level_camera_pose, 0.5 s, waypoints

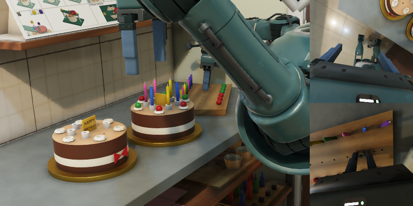R 161 390 1609, -14 99 3, 22 0 98, 26. L -22 139 787, 0 100 0, 39 0 92, 110. Base. Camera 427, -2 27 96, 100 6 0
R540598652486599503522500598026 L494535447500600500539500592110 B500500500

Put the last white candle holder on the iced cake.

R540598652486599503522500598014
